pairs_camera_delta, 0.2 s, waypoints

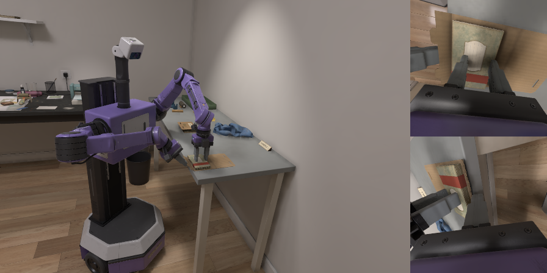R -99 126 1122, 58 62 53, -73 68 1, 0. L -20 105 1146, -9 92 39, 93 -7 36, 40. Base. Camera 569, 9 -92 -39

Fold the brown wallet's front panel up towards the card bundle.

R: position x=+12 y=-7 z=+2 rotation rx=+0.0 ry=+0.0 rz=-0.2 | L: position x=-1 y=+5 z=+2 rotation rx=+0.1 ry=+0.0 rz=+0.1 | base forward=+0 left=+0 turn_left=+0.0
